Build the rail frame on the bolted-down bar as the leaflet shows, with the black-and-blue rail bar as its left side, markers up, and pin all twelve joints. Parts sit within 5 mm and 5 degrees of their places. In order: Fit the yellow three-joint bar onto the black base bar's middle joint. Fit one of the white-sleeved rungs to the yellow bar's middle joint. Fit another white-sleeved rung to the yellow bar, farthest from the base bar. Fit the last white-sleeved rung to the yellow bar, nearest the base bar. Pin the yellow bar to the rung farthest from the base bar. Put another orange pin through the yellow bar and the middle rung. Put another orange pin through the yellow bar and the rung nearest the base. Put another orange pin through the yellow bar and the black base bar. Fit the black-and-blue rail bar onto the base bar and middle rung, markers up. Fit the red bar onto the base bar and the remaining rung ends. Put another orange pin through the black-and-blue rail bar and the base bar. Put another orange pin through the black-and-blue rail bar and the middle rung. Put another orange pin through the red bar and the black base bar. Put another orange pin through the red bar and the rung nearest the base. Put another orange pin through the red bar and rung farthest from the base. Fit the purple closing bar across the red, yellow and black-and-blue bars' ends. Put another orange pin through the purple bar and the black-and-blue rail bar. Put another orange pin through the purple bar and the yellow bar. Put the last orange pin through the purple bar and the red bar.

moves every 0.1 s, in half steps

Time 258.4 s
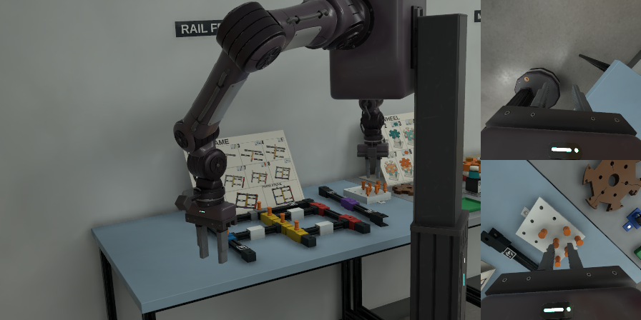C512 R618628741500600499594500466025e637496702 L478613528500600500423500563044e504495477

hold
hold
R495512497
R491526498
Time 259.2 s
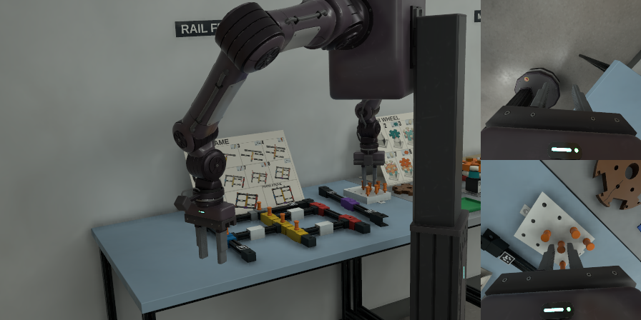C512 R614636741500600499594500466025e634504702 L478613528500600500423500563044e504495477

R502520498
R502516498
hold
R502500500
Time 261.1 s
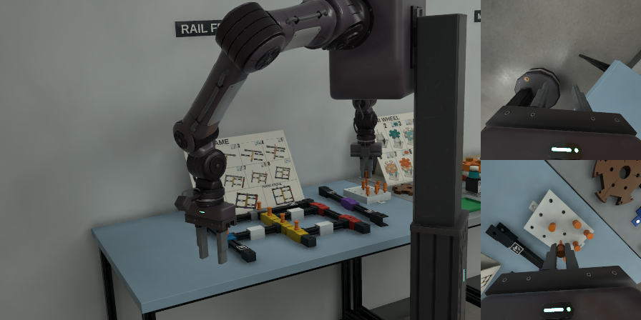C512 R610626739500600500594500466015e636497702 L478613528500600500423500563044e504495477

R426482475
R413492471
R407496469
R406498467
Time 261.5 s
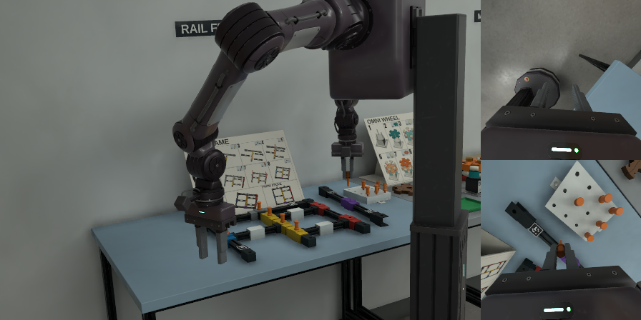C512 R590625733500600500594500466015e633500703 L478613528500600500423500563044e504495477

R406498467
R407498469
R409498468
R409500468
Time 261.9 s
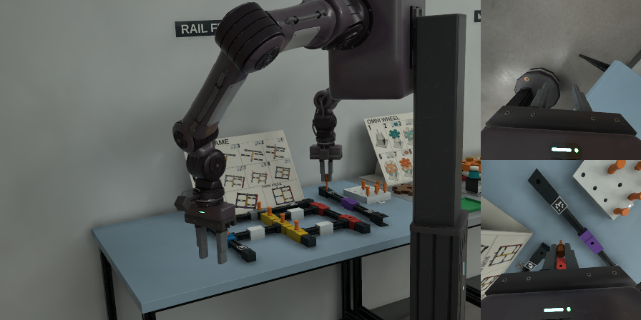C512 R569625726500600499594500466015e626509703 L478613528500600500423500563044e504495477

R413506469
R420514472
R443520480
R469522487
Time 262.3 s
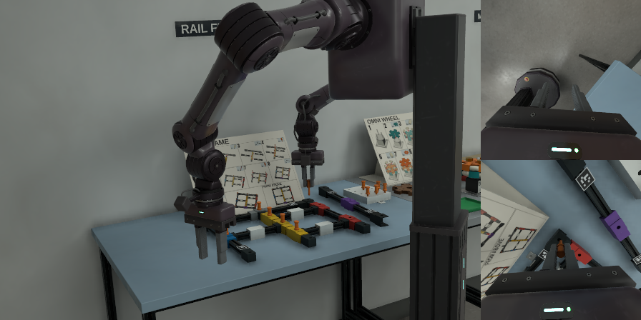C512 R554628721500600499594499466015e615519702 L477613528500600500423500563044e504495477

R489514494502500502500
hold
hold
hold
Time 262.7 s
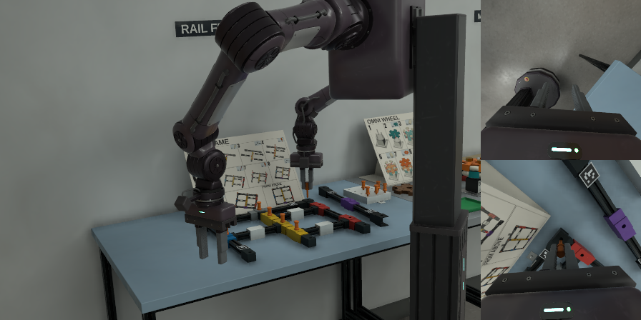C512 R553629721500600500594500466015e614520702 L478613528500600500423500563044e504495476

R502506500
R502512500
R504518499
R504522499
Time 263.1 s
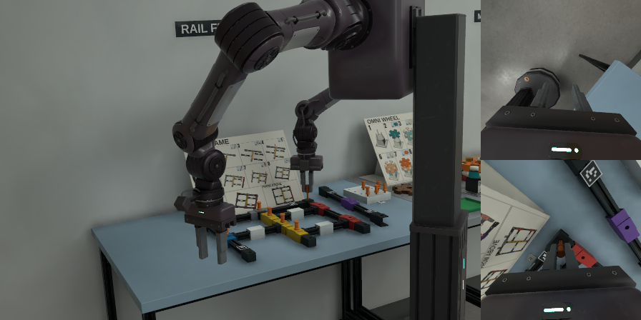C512 R554633721500600500594500466015e613522701 L478613528500600500423500563044e504495477

R504526499
R500528498
R500524498
R502520500
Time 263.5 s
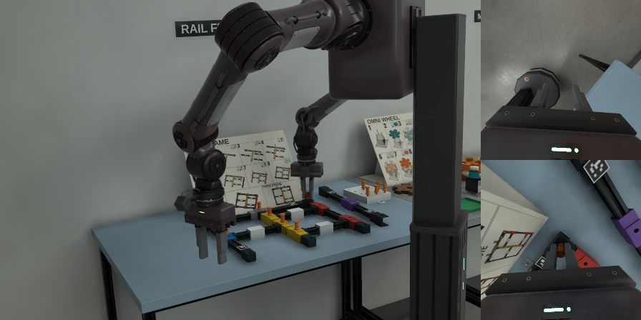C512 R553639721500600500594500466015e611525700 L478613528500600500423500563044e504495477

hold
hold
R502502500500500500510
hold
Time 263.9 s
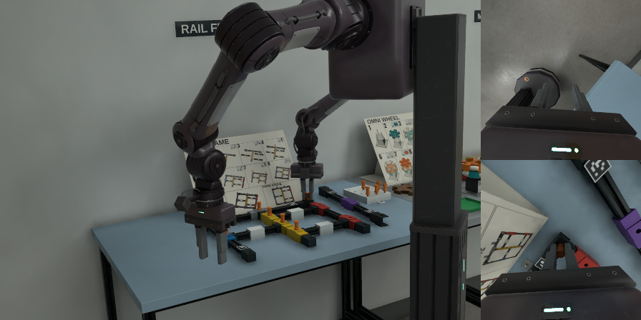C512 R553639721500600500594500466015e610525700 L478613528500600500423500563044e504495477

hold
hold
R502494500
R502478500
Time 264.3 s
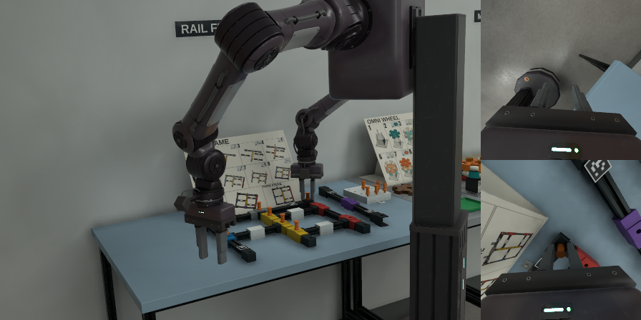C512 R553639721500600500594500466025e610525700 L478613528500600500423500563044e504495477

R502460500
R506450501
R513450506
R536460518
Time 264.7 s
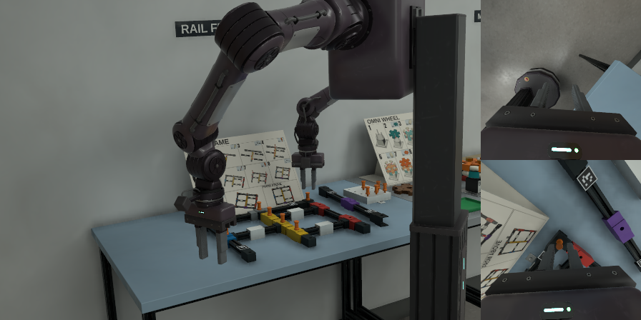C512 R555629722499600500594501466025e615520702 L478613528500600500423500563044e504495476

R560472527
R578484536
R589494540
R592498544
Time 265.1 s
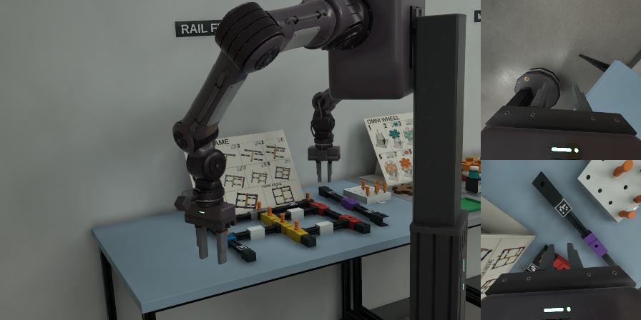C512 R573626730500600500594500466025e624512703 L478613528500600500423500563044e504495477

R592498544
R590498544
R590498544
R591500542
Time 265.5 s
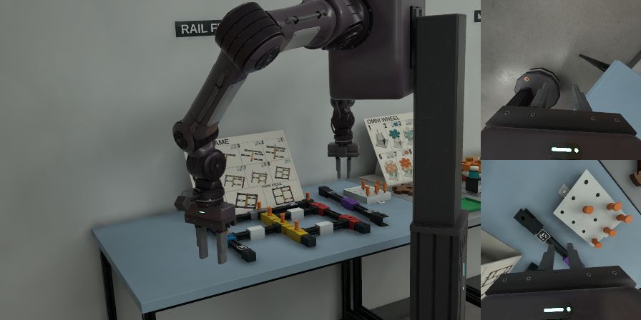C512 R593626741500600500594500466025e631505703 L478613528500600500423500563044e504495477

R591502542
R582510538
R569520532
R544534518
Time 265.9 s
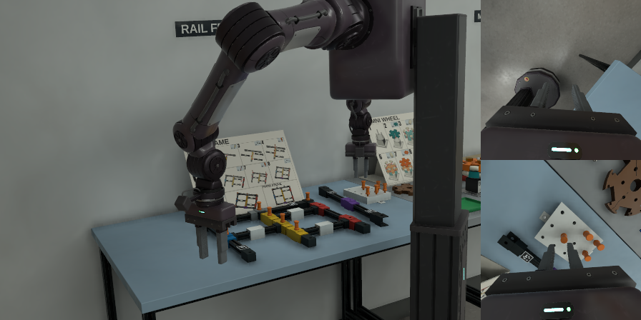C512 R609630749500600500594500466025e633504702 L478613528500600500423500563044e504495477

R520542508
R506546501
R502540500
R502522498
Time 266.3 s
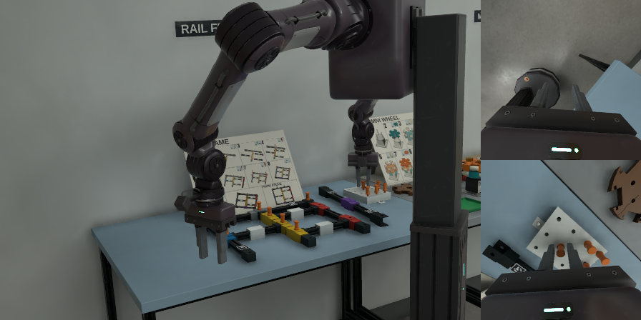C512 R611639749500600500594500466025e629514701 L478613528500600500423500563044e504495477

hold
R502498498
hold
R500498498500500500475
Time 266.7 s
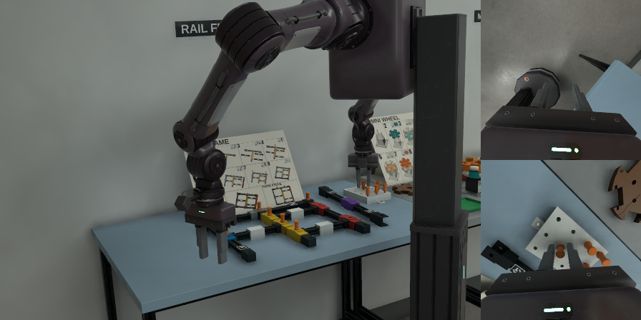C512 R611639749500600500594500466025e628514701 L478613528500600500423500563044e504495477

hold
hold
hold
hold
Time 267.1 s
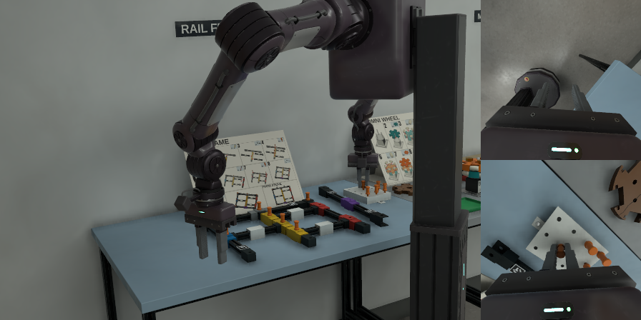C512 R611639749500600500594500466015e628514701 L478613528500600500423500563044e504495477

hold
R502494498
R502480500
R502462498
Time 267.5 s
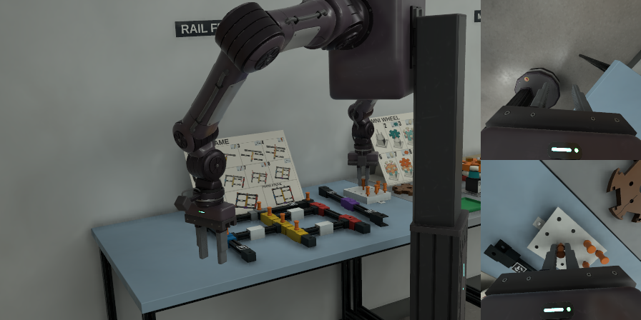C512 R611637749500600500594500466015e629513701 L478613528500600500423500563044e504495477

R499450494
R492446489
R475456474
R455468457
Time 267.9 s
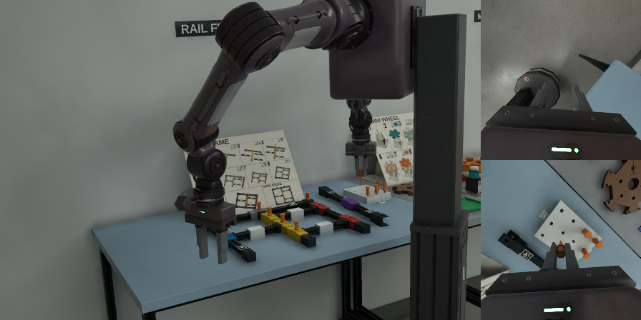C512 R607627746500600500594500466015e634502702 L478613528500600500423500563044e504495477

R440482442
R431490434
R426496430
R426498432
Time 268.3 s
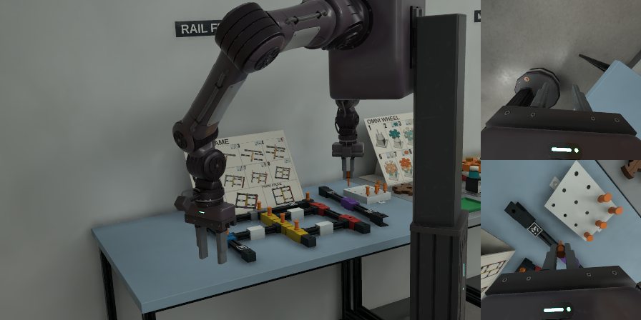C512 R591625731500600500594500466015e634500702 L478613528500600500423500563044e504495477

R426500430
R426500430e478526504
R426498430e472528505
R426498432
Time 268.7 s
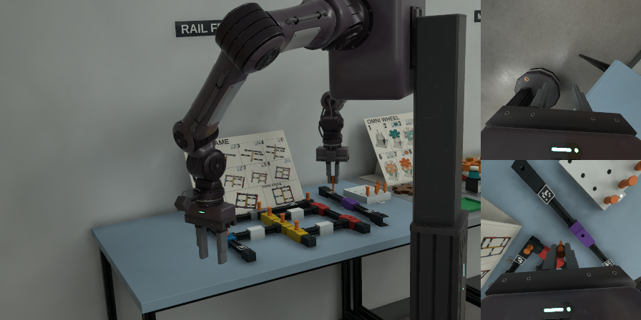C512 R574625716500600500594500466015e630505703 L478613528500600500423500563044e504495477

R430506432
R436514439
R455520457
R475522474
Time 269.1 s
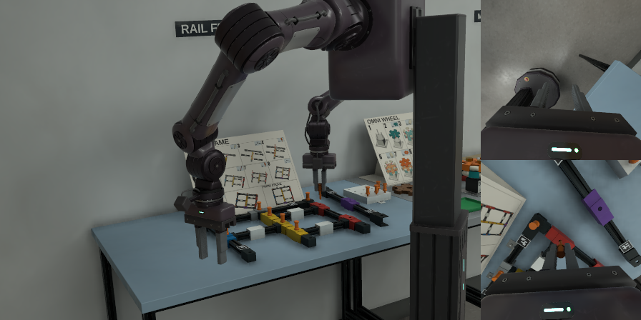C512 R562628705500600500594500466015e624514702 L477613528500600500423500563044e504495476

R492516487
R499504496500500500500
hold
hold
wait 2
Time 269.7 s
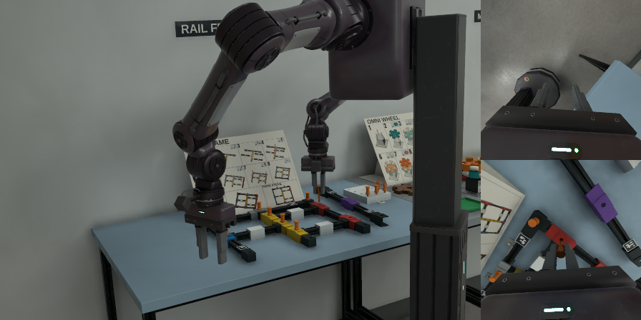C512 R561630704500600500594500466015e622516702 L478613528500600500423500563044e504495476

R502506498
R502514498
R504520497
R504522499
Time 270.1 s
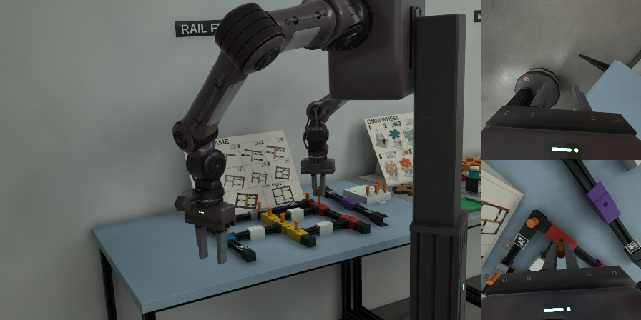C512 R561632704500600500594500466015e622518701 L478613528500600500423500563044e504495476

R502526500
R502528500
R502526500
R502520498
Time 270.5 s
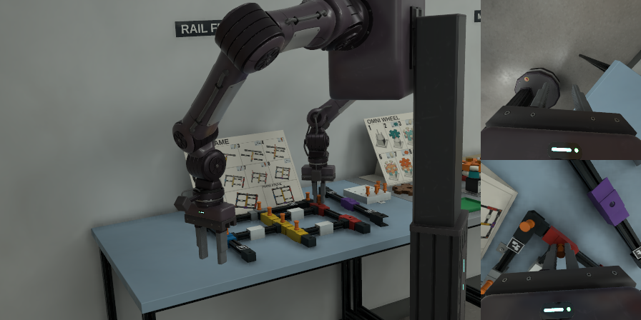C512 R561638704500600500594500466015e620521700 L478613528500600500423500563044e504495476

hold
R502502500
hold
hold
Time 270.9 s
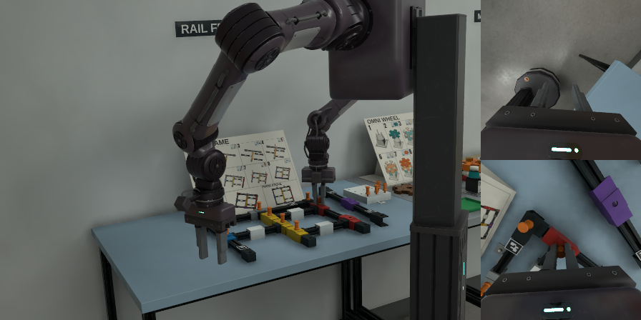C512 R561640704500600500594500466015e619522700 L478613528500600500423500563044e504495476

R502502500500500500510
hold
hold
hold
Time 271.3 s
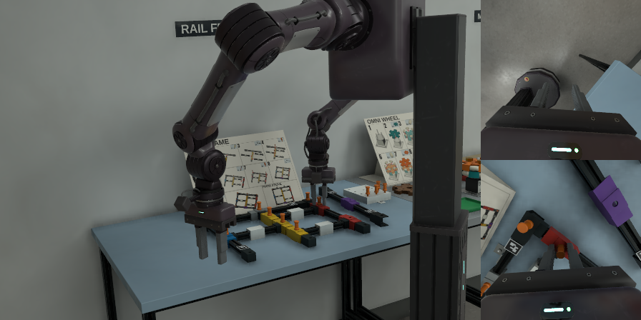C512 R561640704500600500594500466025e619522700 L478613528500600500423500563044e504495477

R502496500
R502480500
R502460500
R504450501
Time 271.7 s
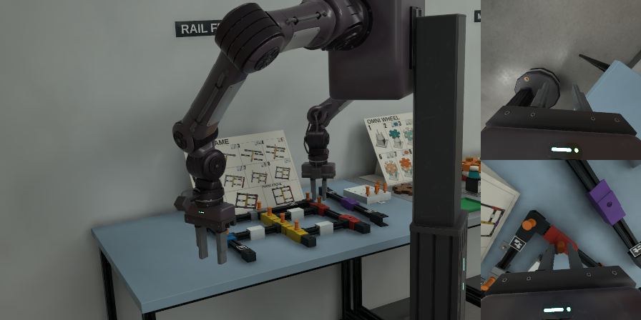C512 R562634704500600500594500466025e621520701 L478613528500600500423500563044e504495476

R511448506
R530458521
R555472534
R574486545
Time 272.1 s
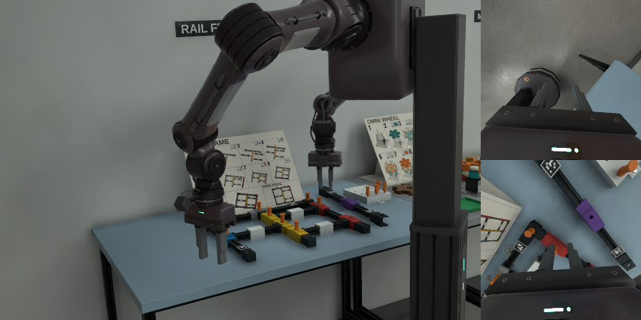C512 R570626710500600500594500466025e627511702 L478613528500600500423500563044e504495476

R581492552
R585498553
R585500553
R586498555
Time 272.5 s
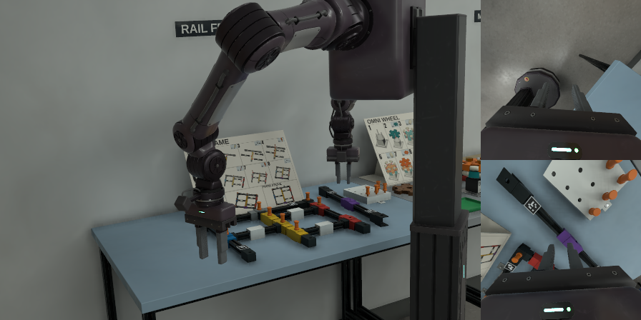C512 R588626722500600500594500466025e634501702 L478613528500600500423500563044e504495476

R586498555
R585498553
R585498553
R585500553
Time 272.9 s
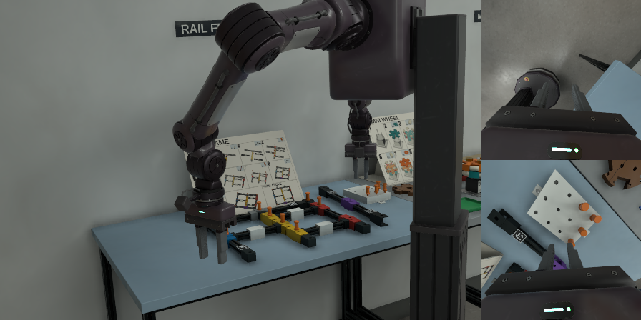C512 R607626734500600500594500466025e637495702 L478613528500600500423500563044e504495477

R585502551
R576510547
R562520539
R541534523
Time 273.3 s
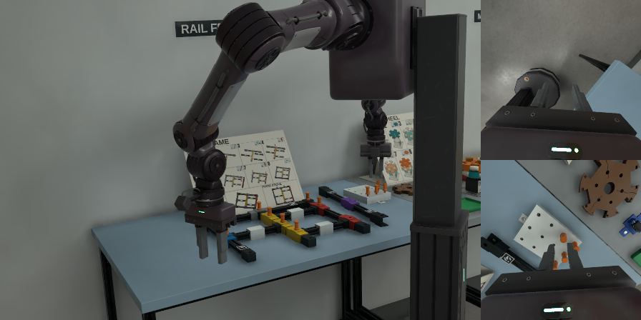C512 R623629744500600500594500466025e637497702 L478613528500600500423500563044e504495477

R520544510
R507546503
R502538500
R500522498
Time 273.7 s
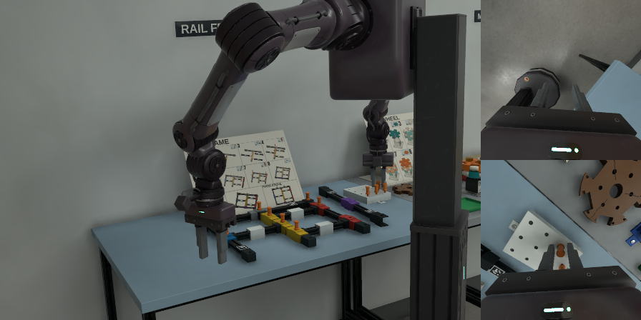C512 R624639745500600499594500466025e634508701 L478613528500600500423500563044e504495477

hold
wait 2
R502498498500500500475
hold
hold
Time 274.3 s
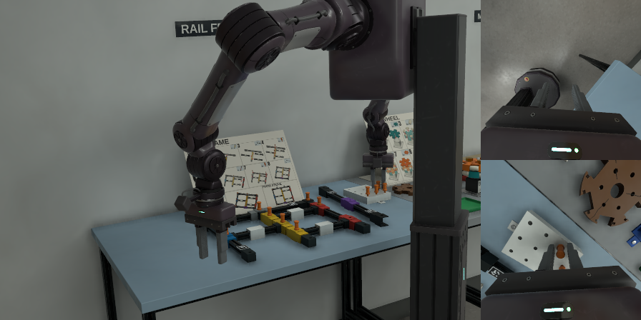C512 R624639745500600500594500466025e634509700 L478613528500600500423500563044e504495477

hold
hold
hold
R500496498
R502478498
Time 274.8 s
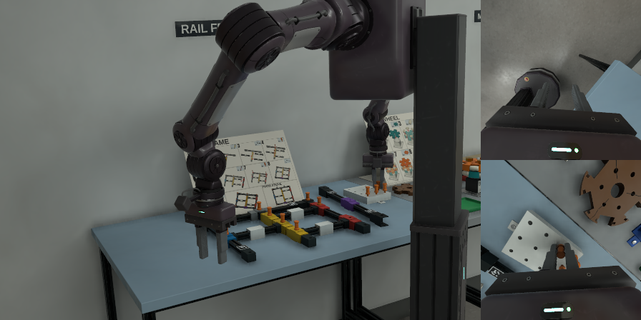C512 R624639745500600500594500466015e634508701 L478613528500600500423500563044e504495477

R502458498
R499442494
R493436485
R483434463
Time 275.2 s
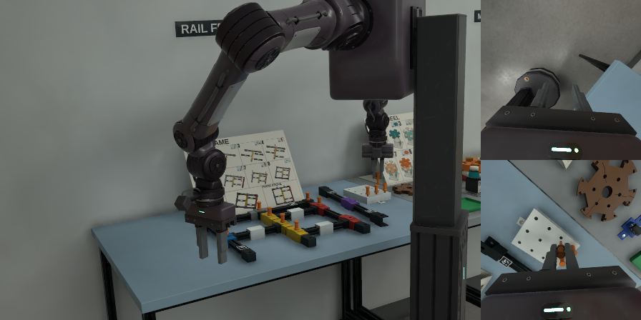C512 R623628744500600500594500466015e637496701 L478613528500600500423500563044e504495477

R471440440
R461458424
R456476415
R453494411
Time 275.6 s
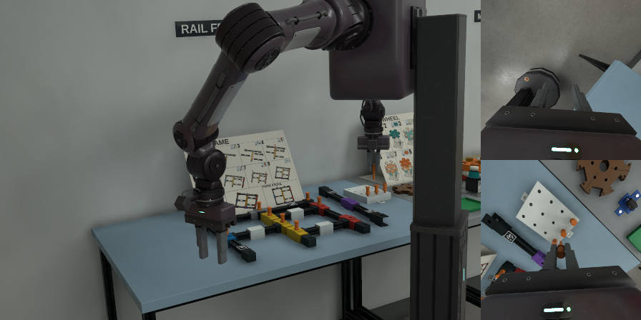C512 R615618728500600500594500466015e639483701 L478613528500600500423500563044e504495477

R453504411
R453508409
R453510409
R452510407
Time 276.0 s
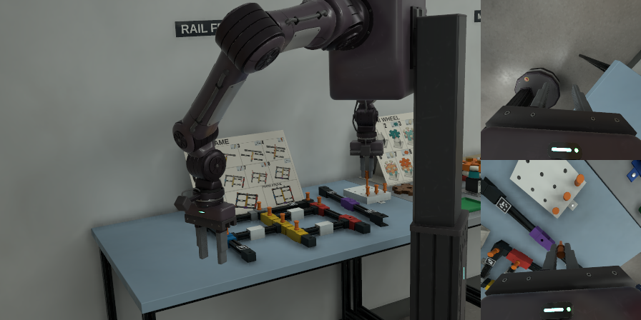C512 R604620709500600500594500466015e639484701 L478613528500600500423500563044e504495477

R452508407
R453508409
R453510409
R453510409
